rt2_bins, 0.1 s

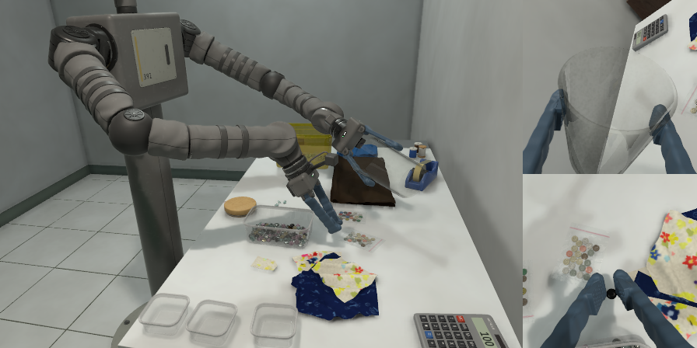R 714 -150 65, 53 7 -85, 14 -99 0, 11. L 798 -3 183, 76 -57 -30, -51 -24 -82, 101. Camera 941 -994 558, -41 83 -37, 90 43 -5

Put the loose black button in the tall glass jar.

0 128 134 138 129 123 133 238 128 128 128 128 128 128 67
